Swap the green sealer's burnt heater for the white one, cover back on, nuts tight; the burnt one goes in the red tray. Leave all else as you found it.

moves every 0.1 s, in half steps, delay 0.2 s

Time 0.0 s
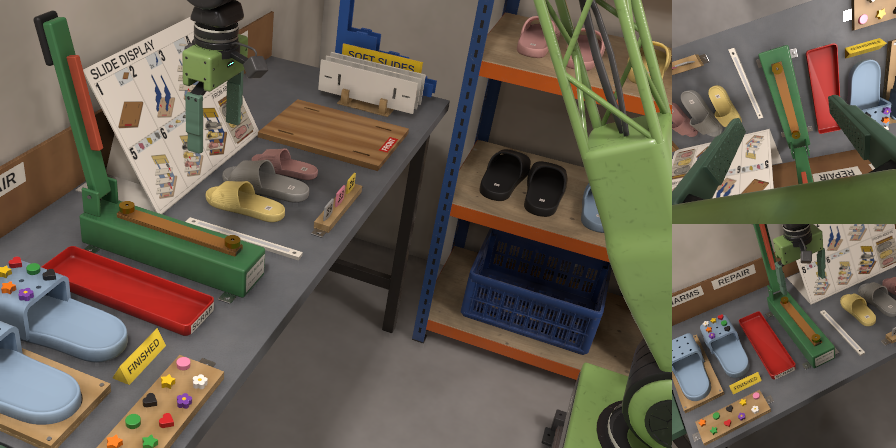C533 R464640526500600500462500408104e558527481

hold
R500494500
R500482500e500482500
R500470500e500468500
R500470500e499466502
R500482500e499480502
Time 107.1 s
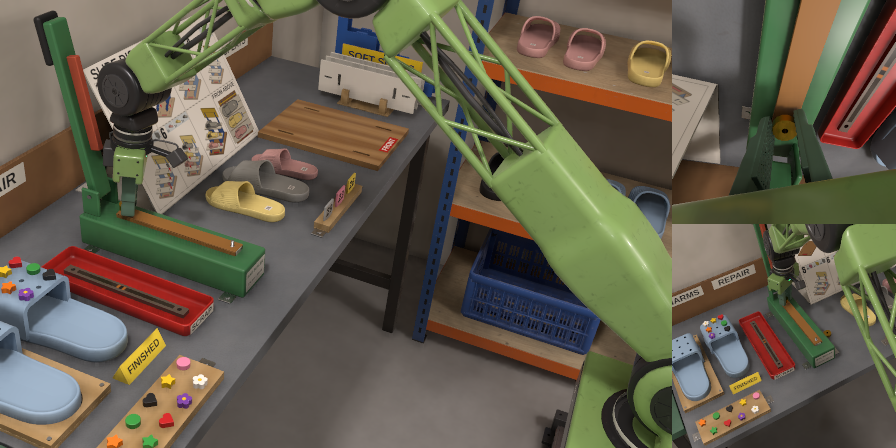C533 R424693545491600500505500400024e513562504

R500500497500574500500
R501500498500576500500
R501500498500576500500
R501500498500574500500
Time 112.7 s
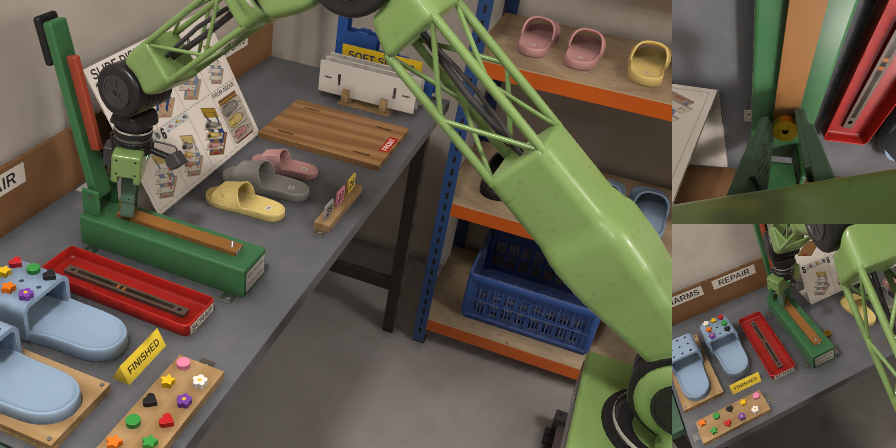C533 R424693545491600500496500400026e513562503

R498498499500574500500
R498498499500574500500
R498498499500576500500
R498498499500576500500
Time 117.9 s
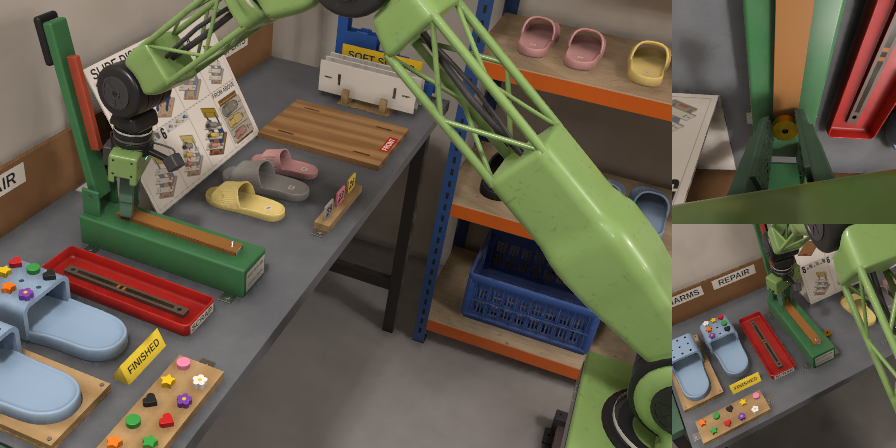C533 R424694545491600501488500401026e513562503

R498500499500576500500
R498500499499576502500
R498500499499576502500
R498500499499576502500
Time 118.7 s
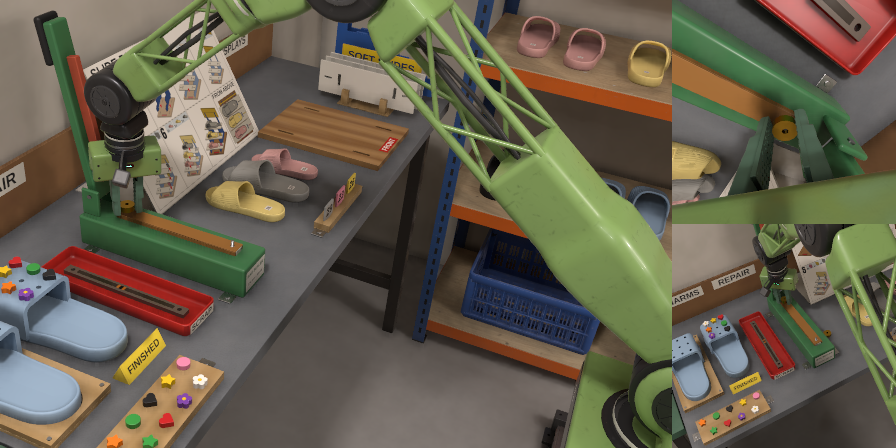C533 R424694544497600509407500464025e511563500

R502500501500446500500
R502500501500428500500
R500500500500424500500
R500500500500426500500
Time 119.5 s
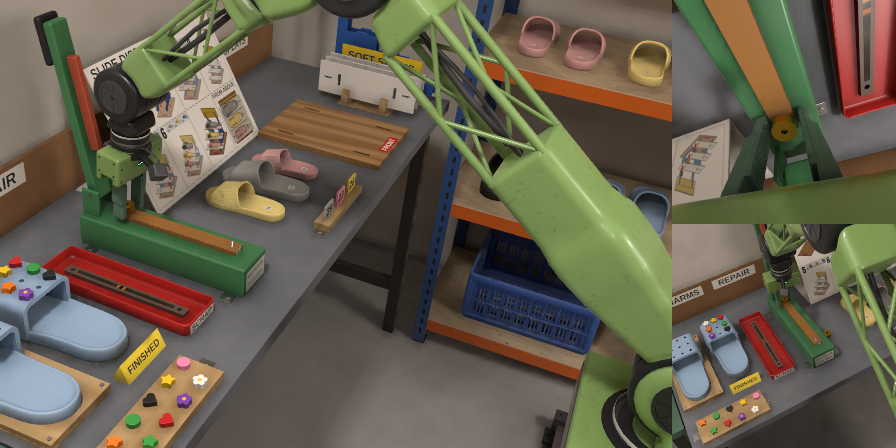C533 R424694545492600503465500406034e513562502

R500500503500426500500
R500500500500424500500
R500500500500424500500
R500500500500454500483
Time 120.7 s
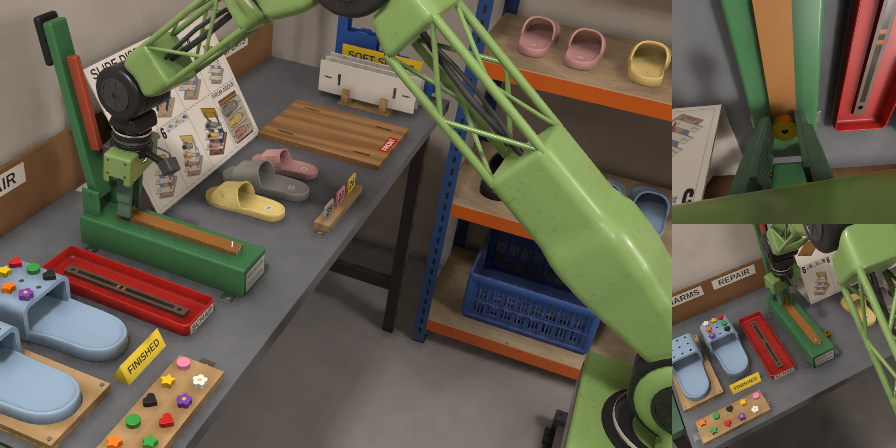C533 R424694545492600503472500404026e513562503

R498500499500576500500
R498500499499576502500
R498500499499574502500
R498500499500570500500
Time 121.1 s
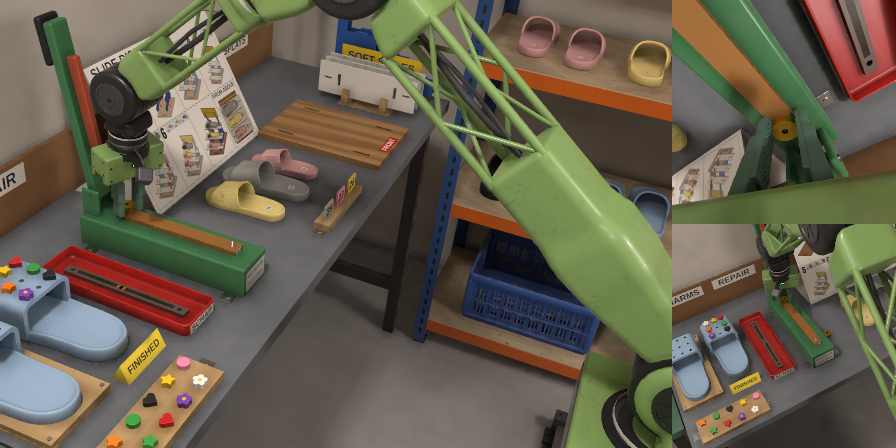C533 R424694544495600507421500439026e512562501

R498500499500544500500
hold
hold
hold
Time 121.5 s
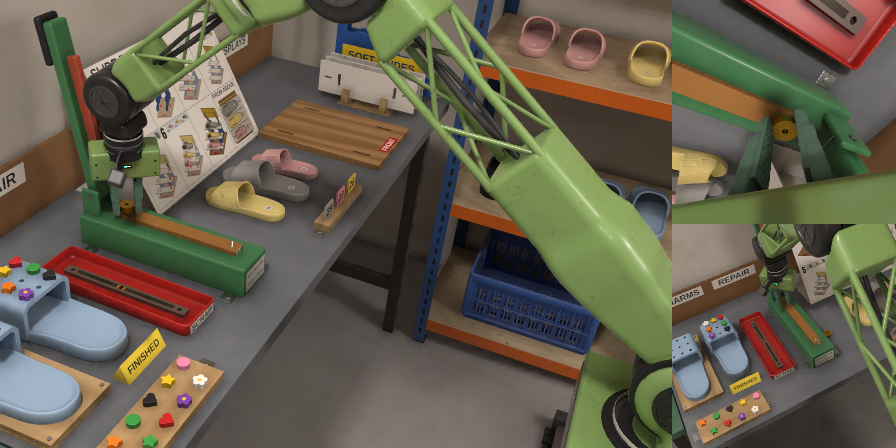C533 R424694544497600509405500468026e511563500

R500500500499470502510
R502500501499438502508
R502500501500426500500
R502500501500426500500
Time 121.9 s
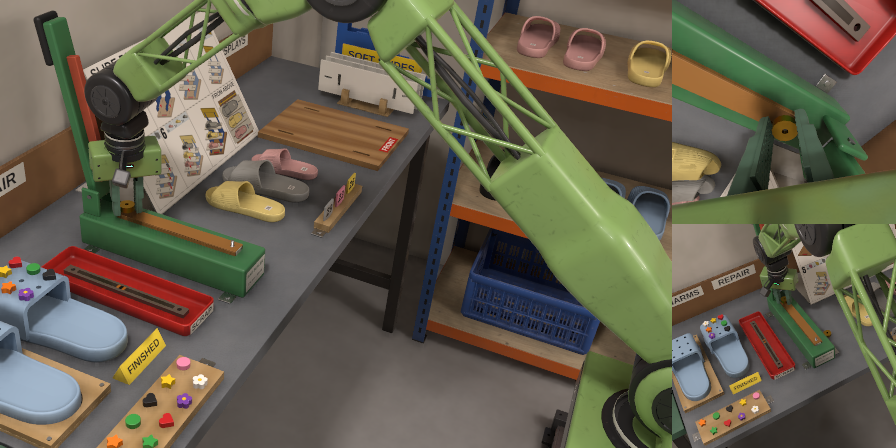C533 R424694544495600507415500448034e512562500

R502498501500426500500
R502498501500426500500
R500500500500426500500
R500502503500426500500
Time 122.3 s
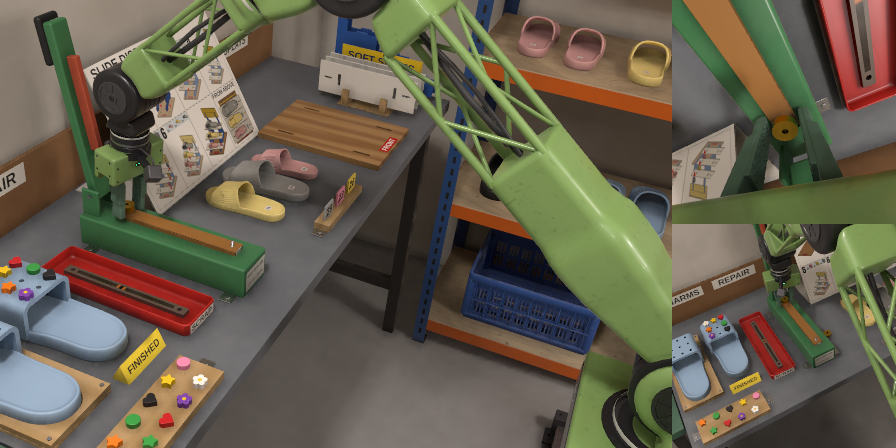C533 R424693545492600504449500414034e513562501

R500500503500424500500
R500500500500452500483
R498500499500512500500
R500500497500558500500
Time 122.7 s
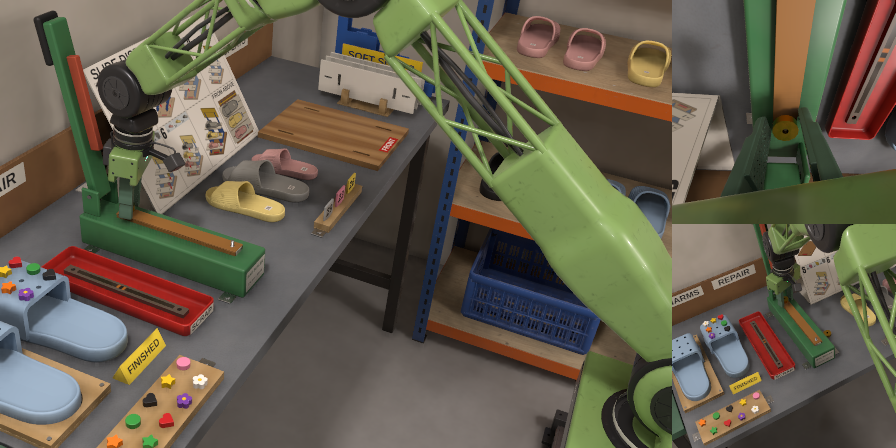C533 R424694545491600500500500400033e513562503

R498500499500574500500
R498500499500576500500
R498500499500576500500
R498500499500576500500
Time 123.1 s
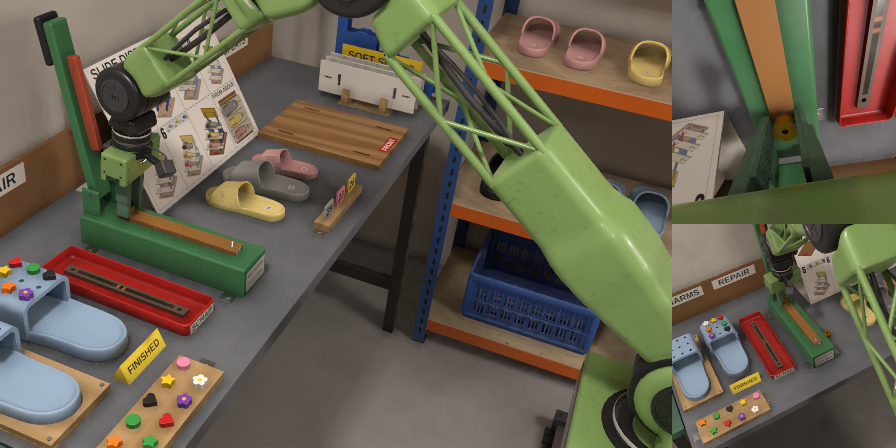C533 R424694545492600503462500408025e513562502

R498500499500576500500
R498500499500576500500
R498500499499574502500
R498500499499550502500
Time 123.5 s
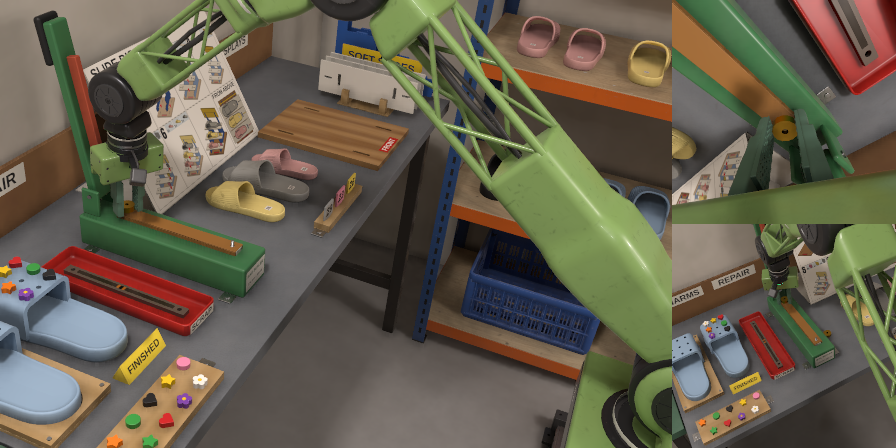C533 R424694544495600507419500442025e512562501

R500500500500518500510
R500500500500478500508
R500500500500446500500
R502500501500430500500
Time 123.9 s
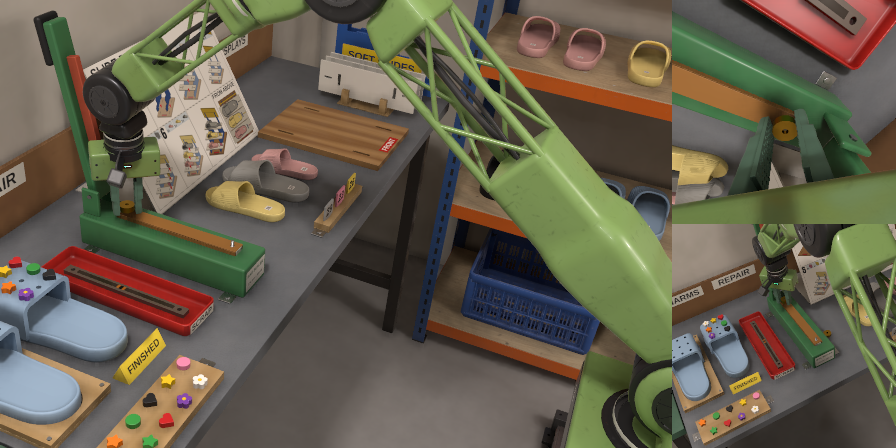C533 R424694544497600508406500465029e511563500

R502500501500426500500
R502498501499426502500
R502498501500426500500
R502500501500426500500
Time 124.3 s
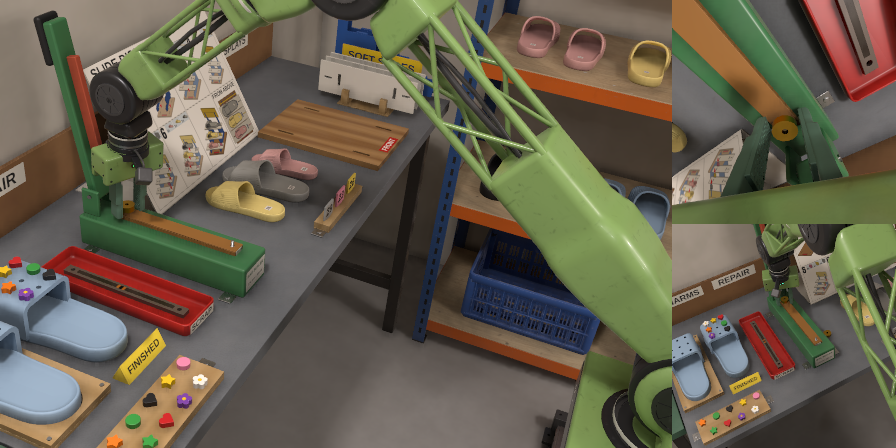C533 R424694544494600506435500424033e512562501

R499502502500424500500
R500500503500424500500
R500500500500426500500
R500500500500426500500
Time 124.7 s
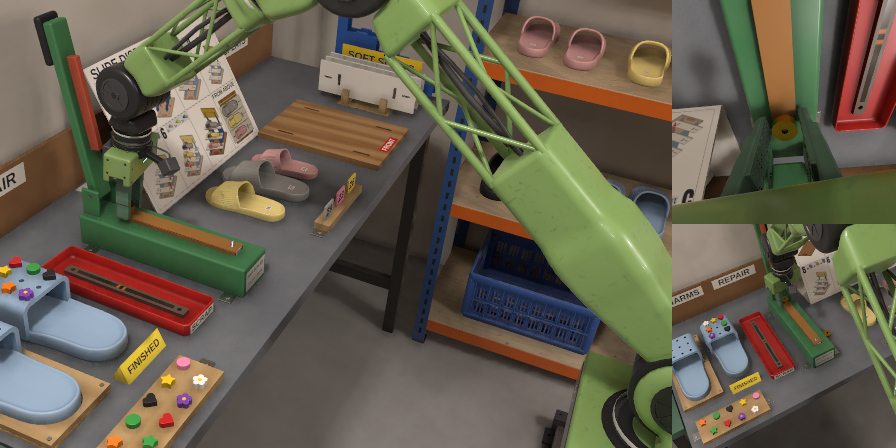C533 R424694545491600501485500401033e513562503

R499500502500426500500
R499500502500454500484
R500500500500512500500
R501500498500556500500
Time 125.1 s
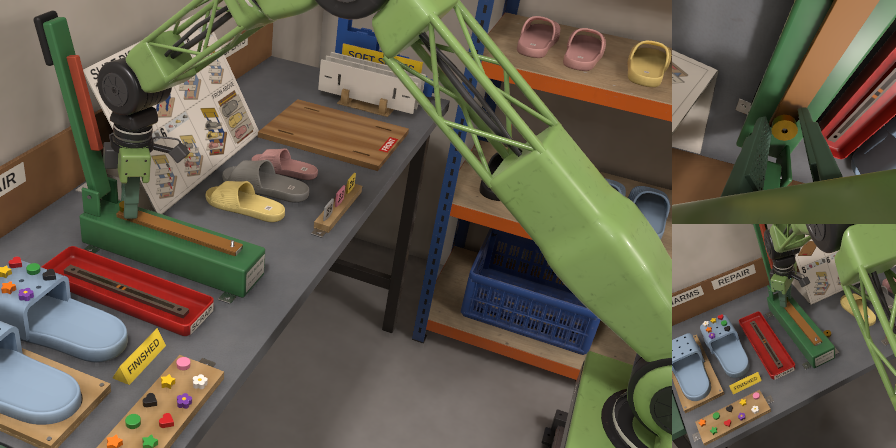C533 R424694545492600497537500407033e513563504

R501500498500572500500
R500500497500576500500
R500500497500576500500
R500500497500576500490
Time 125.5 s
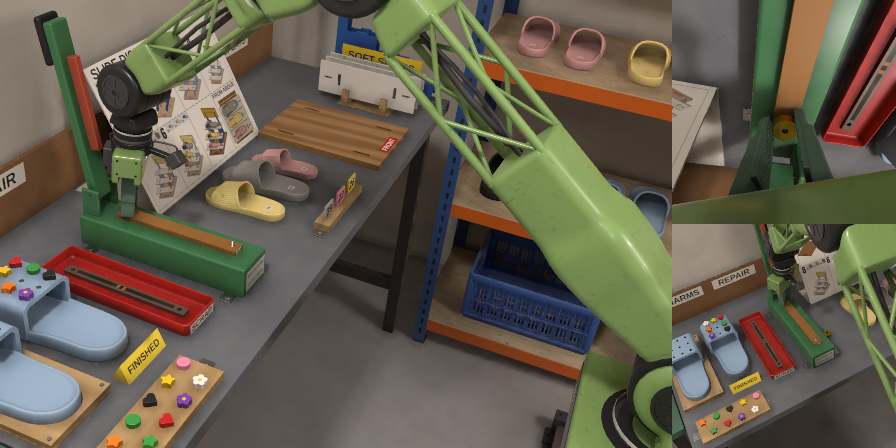C533 R424694545491600500500500400025e513562504

R500500497499576502500
R500500497499574502500
R498500499499574502500
R498500499499576502500
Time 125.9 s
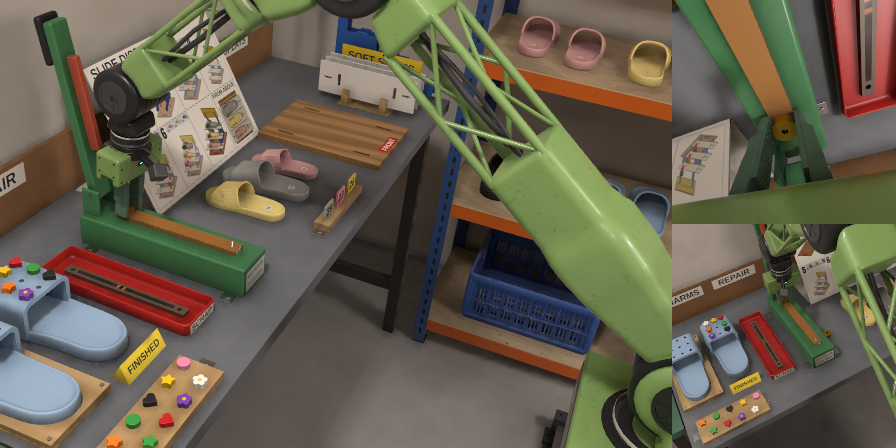C533 R424694545493600505447501415024e513562502

R498500499499576502500
R498500499499570502500
R498500499499544502500
hold
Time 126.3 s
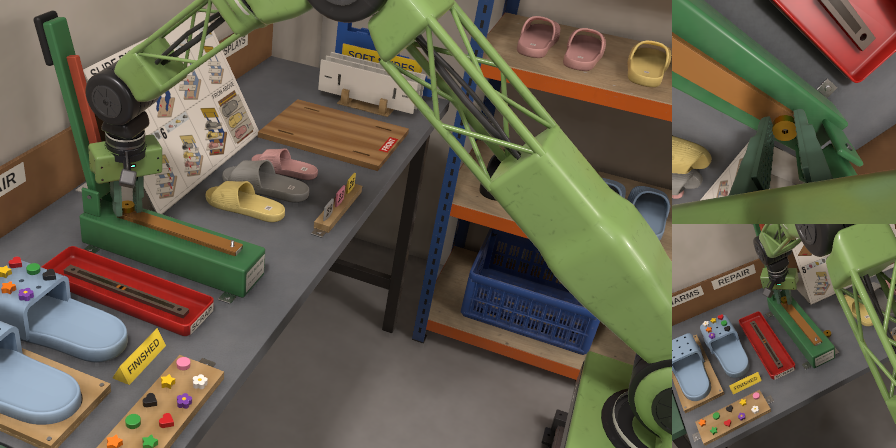C533 R424694544496600508410500456024e511563500

hold
hold
R500498500500468500510
R502498501500438500500
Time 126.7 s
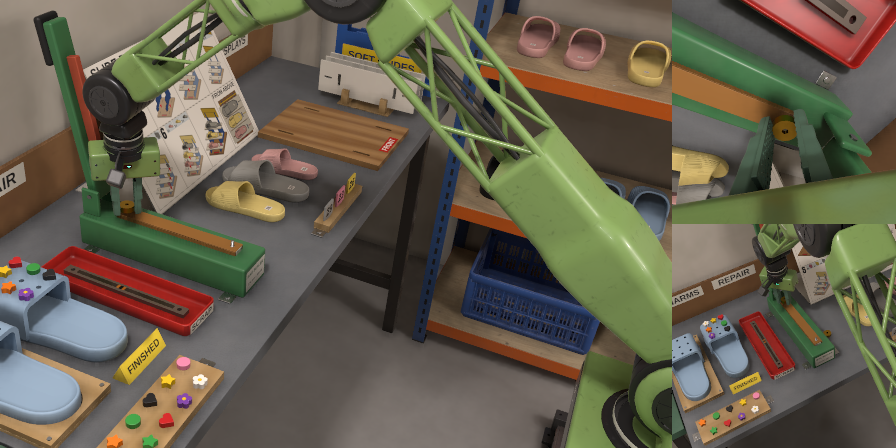C533 R424694544497600509405500468024e511563500

R502500501499426502500
R502500501499426502500
R500500500500426500500
R502500501500426500500
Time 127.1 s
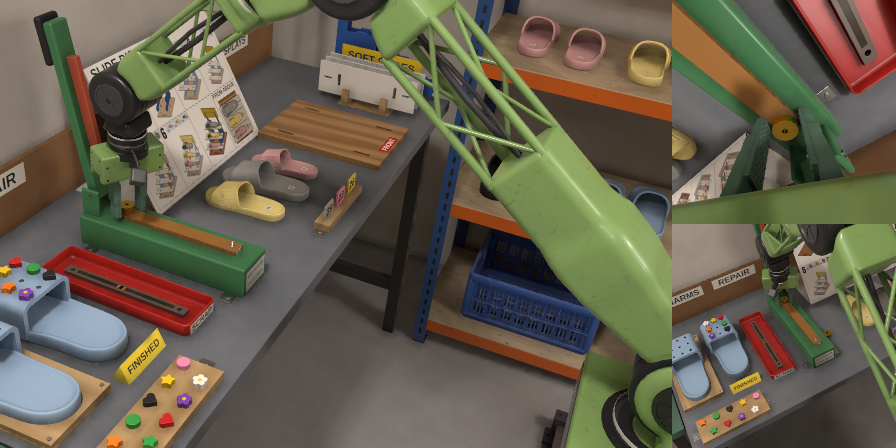C533 R424694544494600506427500431034e512562501

R500500503500426500500
R500500503500426500500
R500500500500424500500
R500500500500424500500
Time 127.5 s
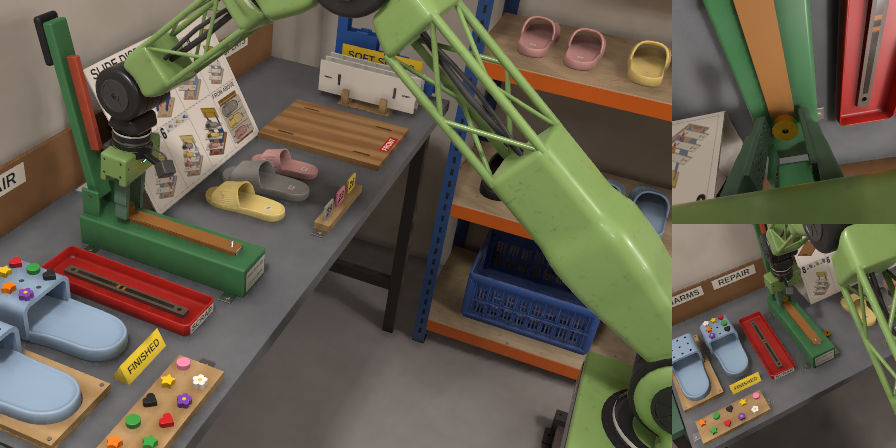C533 R424694545491600502474500403034e513562502

R500500500500426500500
R499500502500426500483
R499500502500464500500
R500500500500524500500
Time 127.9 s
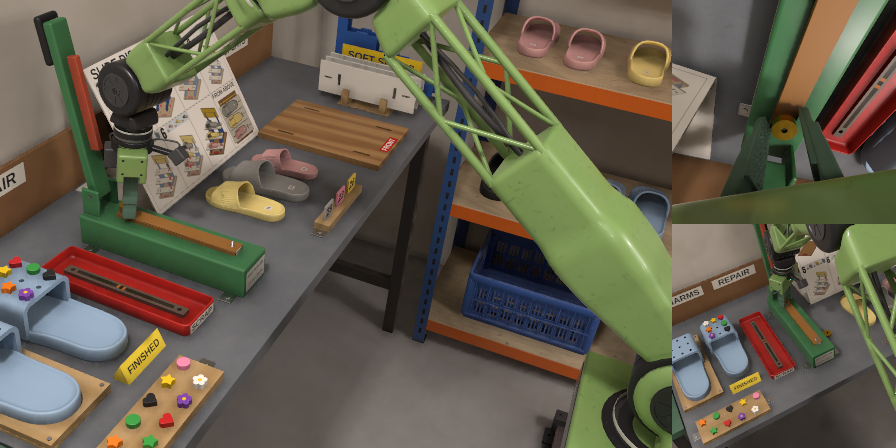C533 R424694545492600497529500404034e513563504

R501500498500562500500
R501500498500574500500
R500500497500576500500
R500500497500576500490
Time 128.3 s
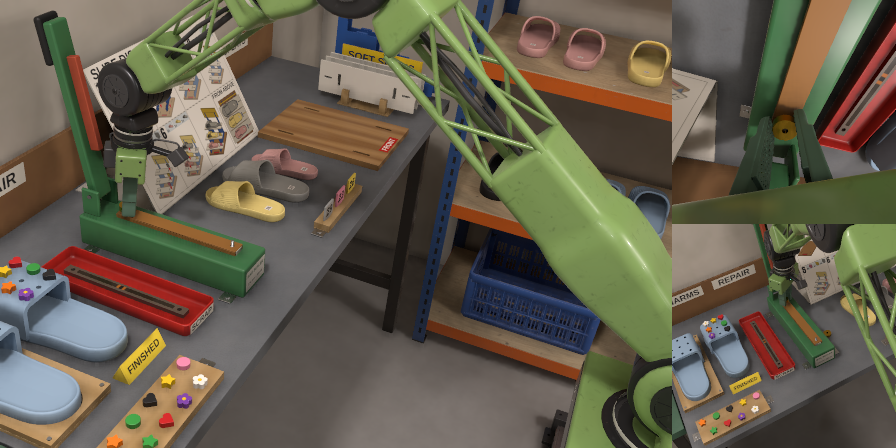C533 R424694545491600499511500401024e513563504

R500500497500574500500
R500500497500574500500
R500500497500576500500
R498500499500576500500
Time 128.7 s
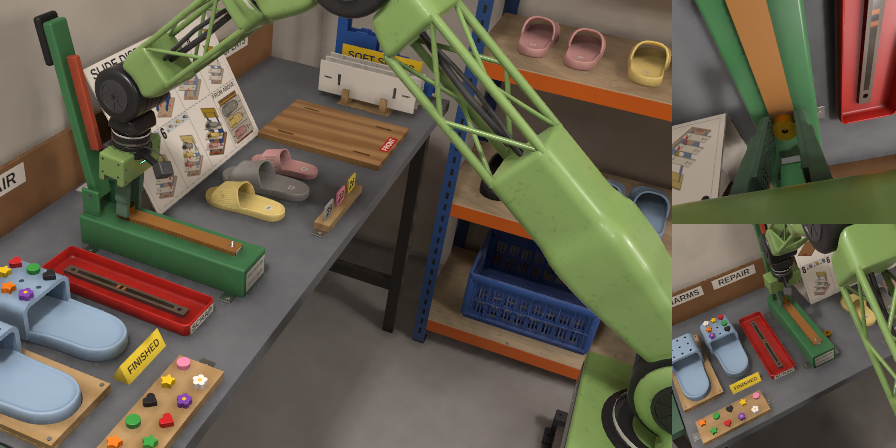C533 R424694545492600504457500410024e513562502

R500500500500574500500
R498500499500574500500
R498500499500566500500
R498500499500538500500
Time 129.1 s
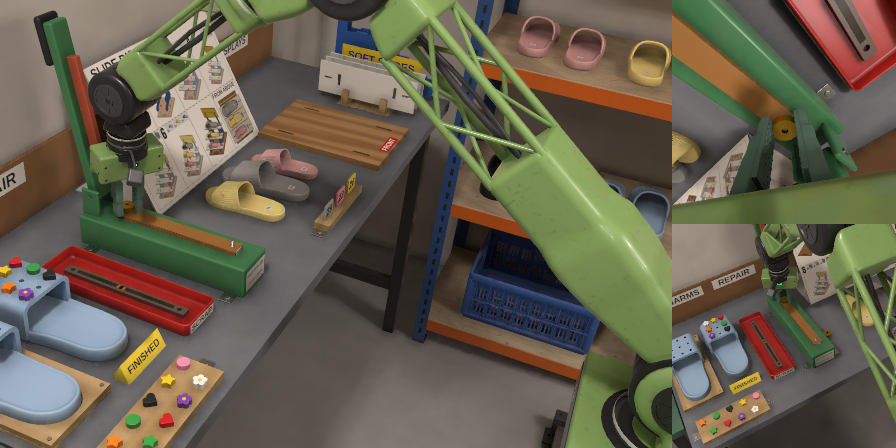C533 R424694544495600507416500446024e512562501

R500500500500504500510
R500500500500466500500
R502500501500438500500
R503500500500426500500
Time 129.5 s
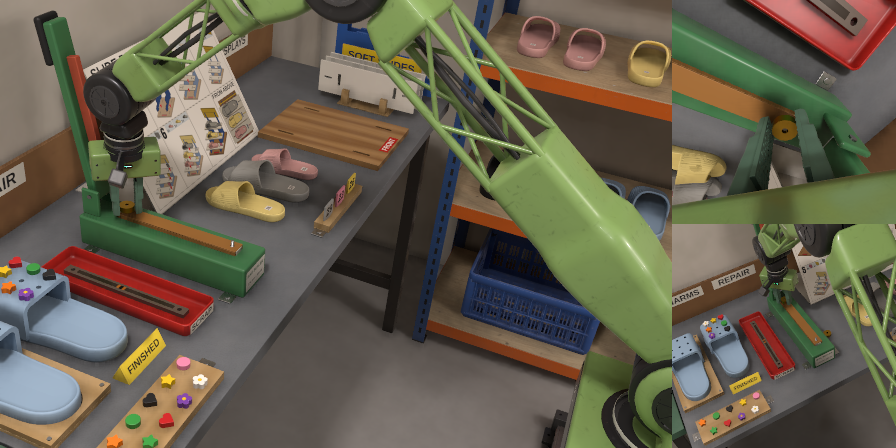C533 R424694544497600508407500463031e511563500

R502500501500424500500
R500500500500426500500
R500500503500426500500
R500500503500426500500
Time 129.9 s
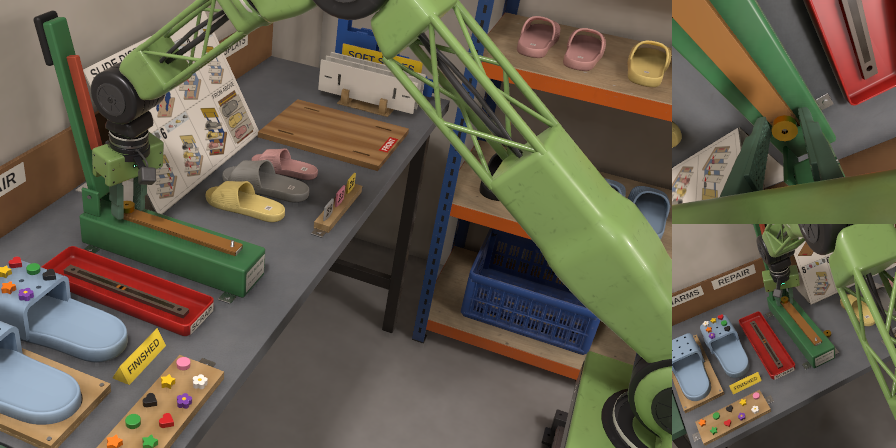C533 R424694544493600505445500416034e512562501

R500500503500426500500
R500500500500424500500
R500500500500424500500
R500500500500426500500
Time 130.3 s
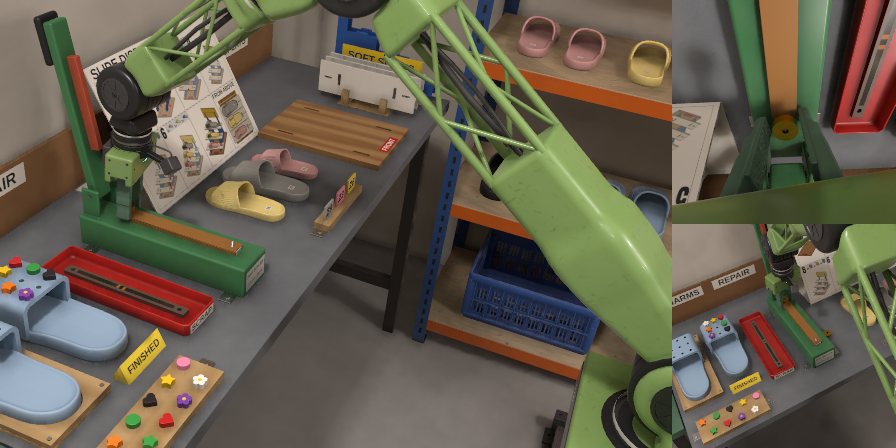C533 R424694545491600501490500400034e513562503

R500500500500430500483
R500500500500476500500
R500500500500534500500
R501500498500566500500
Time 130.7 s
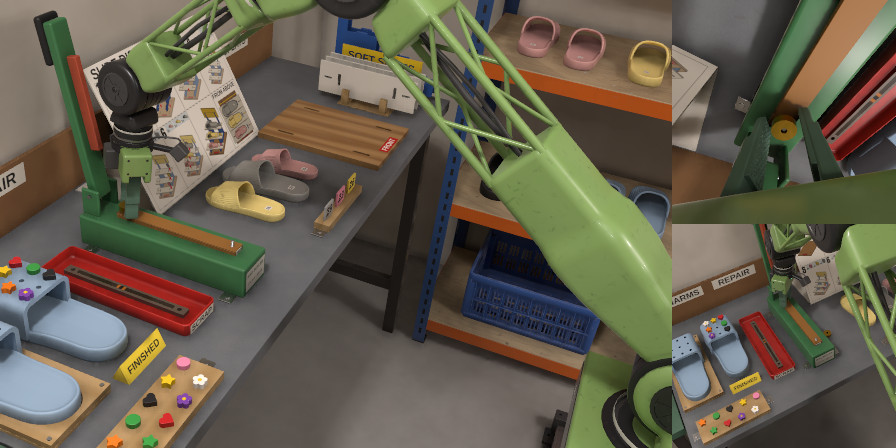C533 R424694545492600497540500408031e513563505

R501498498500574500500
R500498497500576500500
R500498497500576500500
R500498497500576500490
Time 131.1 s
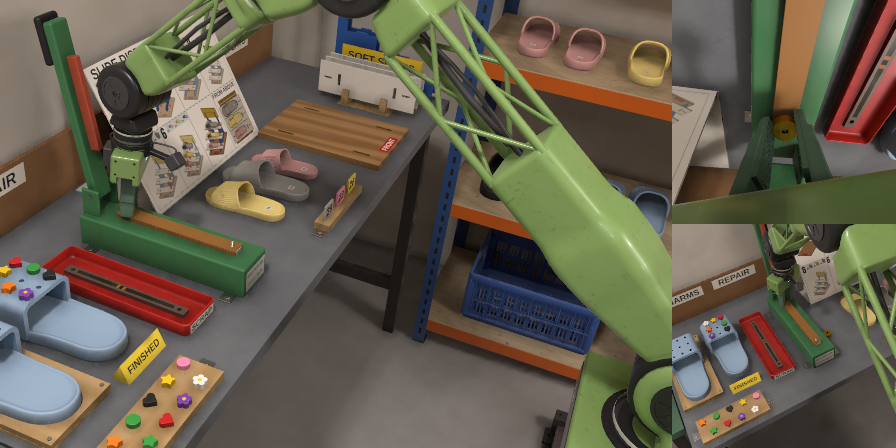C533 R424694545491600501488500401024e513562503

R500498497500576500500
R500498497500576500500
R498498499500576500500
R498498499499576502500
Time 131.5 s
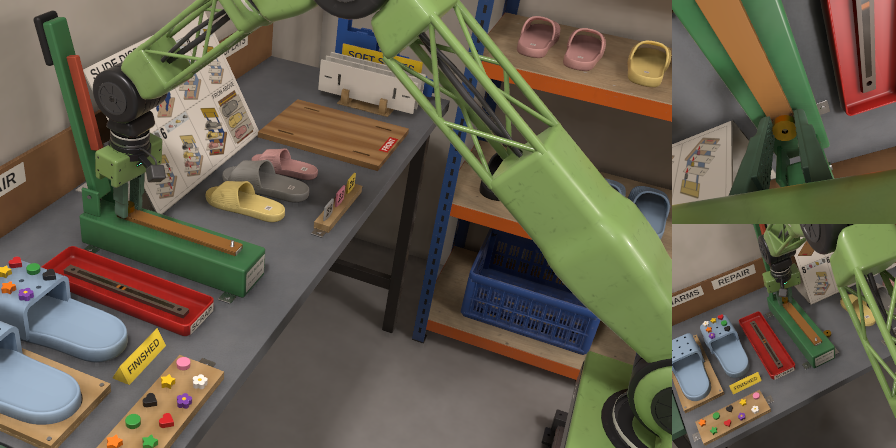C533 R424694545493600505443500418024e513562502

R498498499499576502500
R498498499500562500500
R498498499500532500500
R500498500499510502500
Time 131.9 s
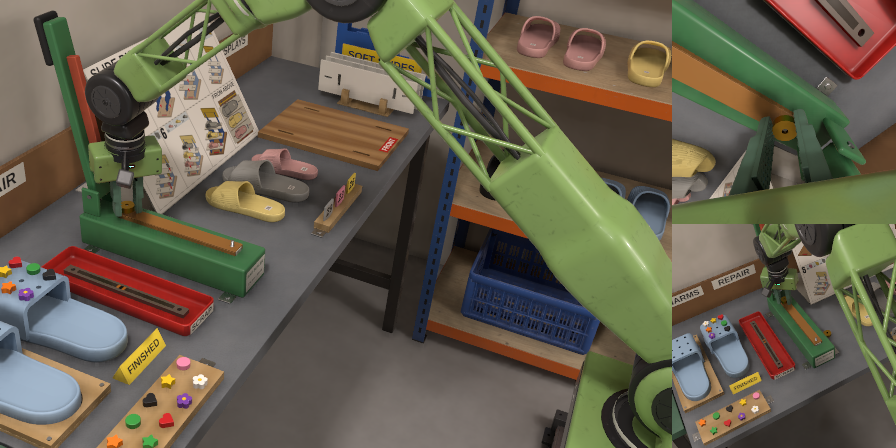C533 R424694544497600508407500464024e511563500

hold
hold
R500498500500470500510
R500498500500438500500
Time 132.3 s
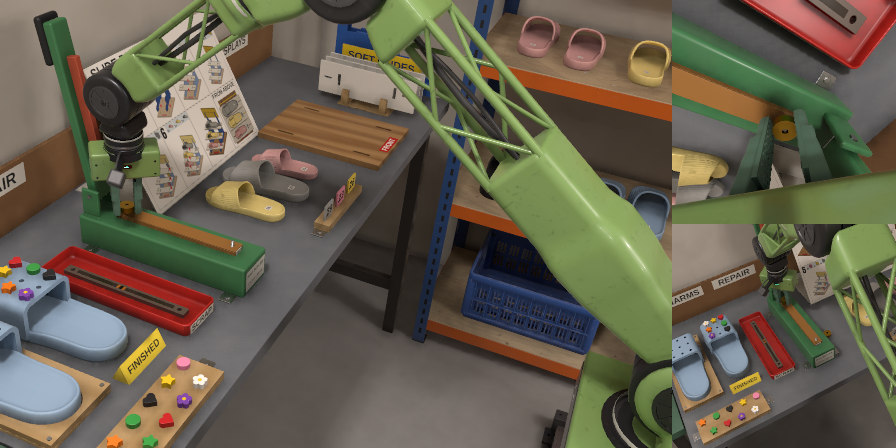C533 R424694544497600508405500468024e511563500

R503500500500426500500
R502502501500426500500
R502500501499426502500
R502500501499424502500
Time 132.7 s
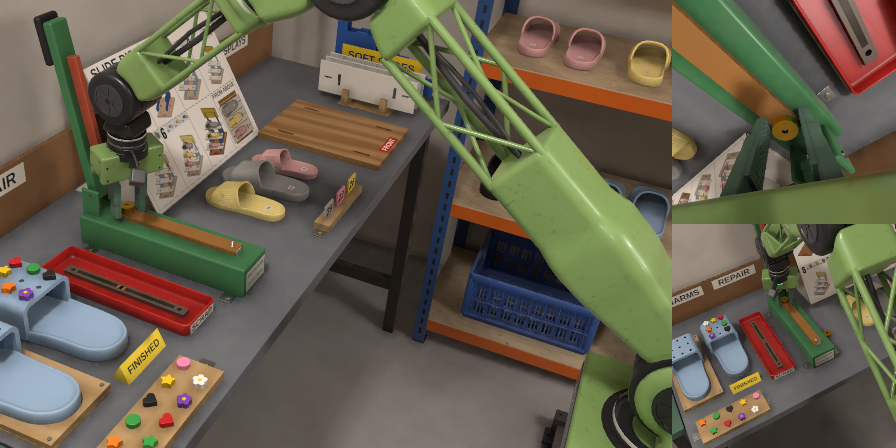C533 R424694544494600506432500427034e512562501

R500500503500426500500
R499500502500426500500
R499500502500426500500
R502500501500426500500
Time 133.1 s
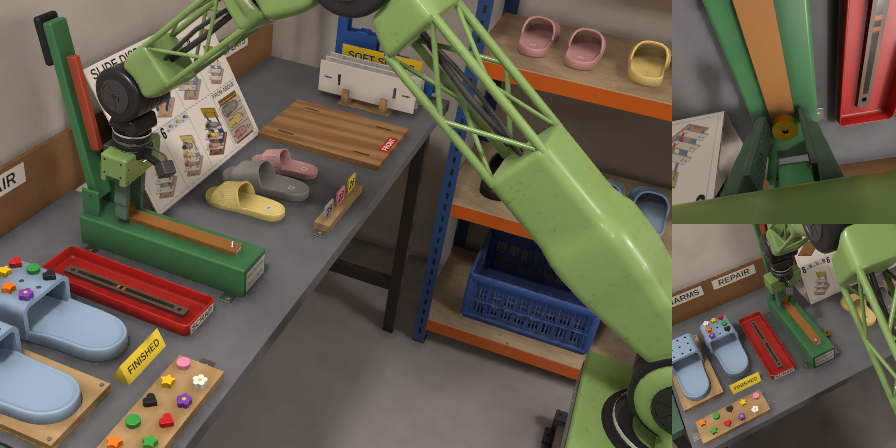C533 R424694545491600502474500403034e513562502

R500500500500424500500
R500500500500426500483
R500500500500464500500
R500500500500524500500
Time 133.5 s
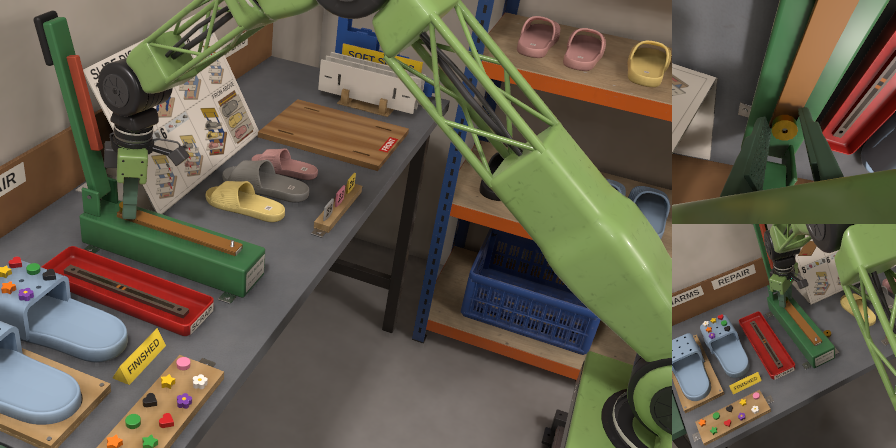C533 R424694545491600497529500404034e513563504

R501500498500562500500
R500500497500574500500
R500500497500576500500
R500500497500576500490
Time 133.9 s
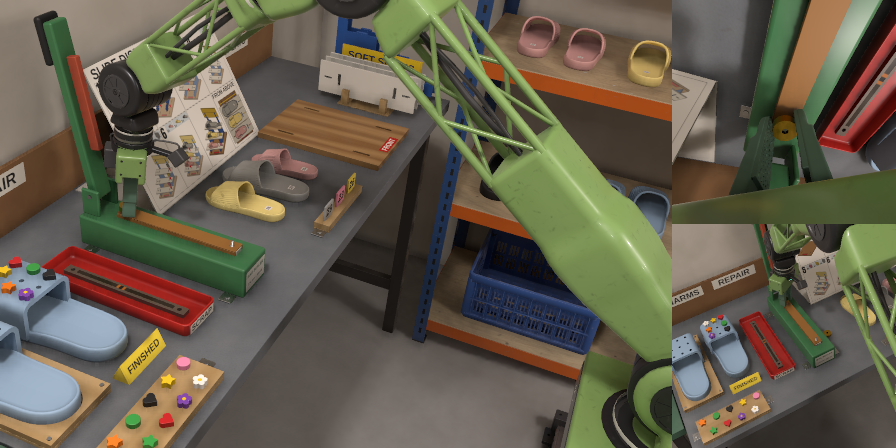C533 R424694545491600499511500401024e513563504

R498500499500576500500
R498500499500576500500
R498500499500574500500
R498500499500576500500
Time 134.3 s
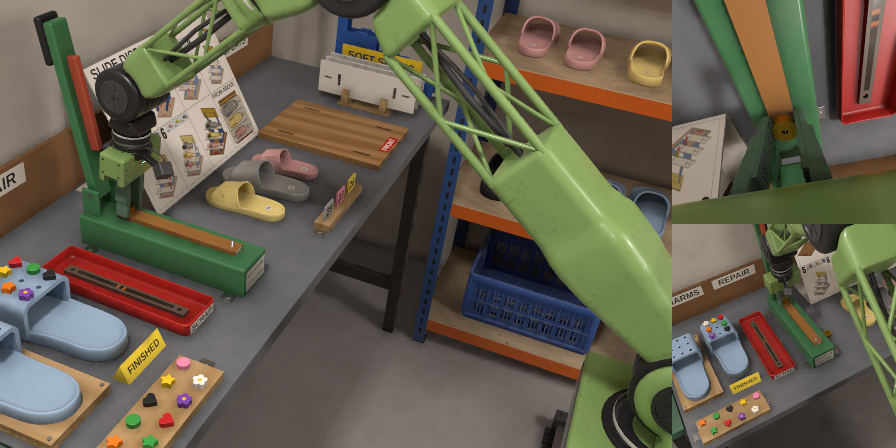C533 R424694545492600504450500413024e513562502

R498500499500576500500
R498500499500576500500
R498500499500566500500
R500500500500538500500
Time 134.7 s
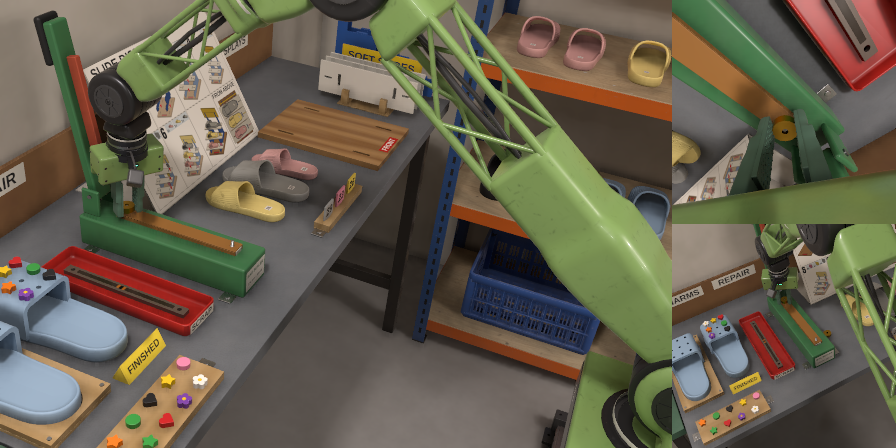C533 R424694544496600508412500453024e511563500

R500500500500504500510
R500500500500464500500
R502500501500438500500
R502500501500426500500
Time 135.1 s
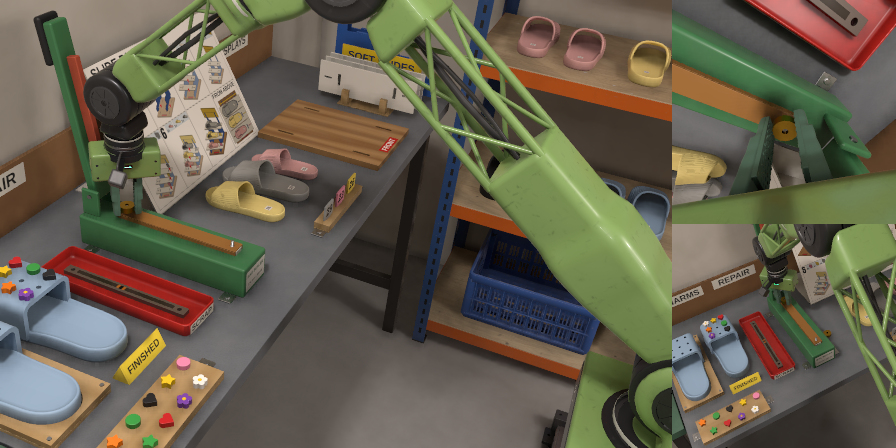C533 R424694544497600508407500463027e511563500

R502500501500424500500
R500500503500426500500
R500500503500426500500
R500500503500426500500
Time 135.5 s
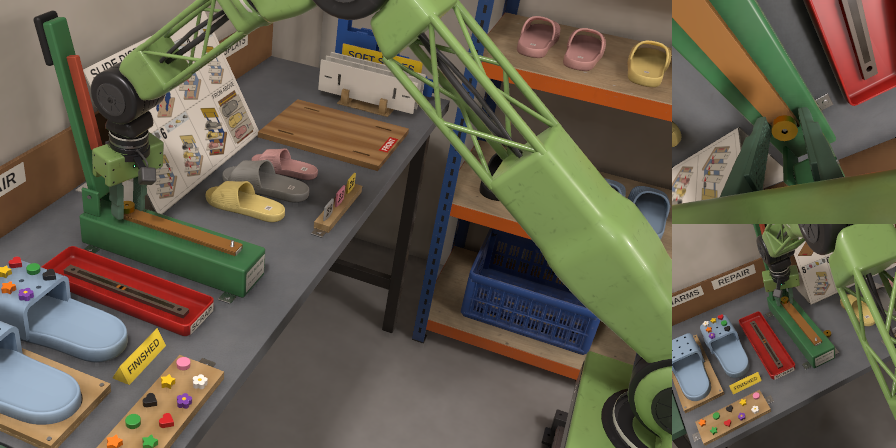C533 R424694544493600505440500420034e512562501

R500500500500426500500
R500500500500426500500
R500500500500426500500
R500500503500424500500
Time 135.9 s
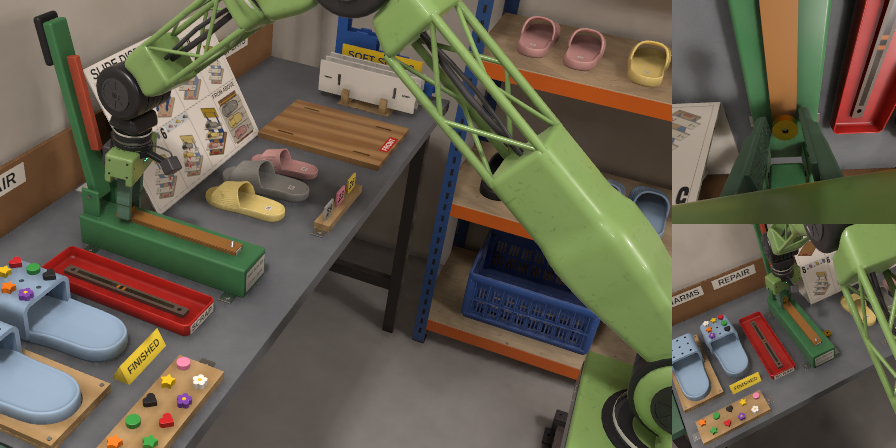C533 R424694545491600500497500400035e513562503

R502500504500428500482
R502502501500474500500
R500500500500534500500
R500500500500568500500
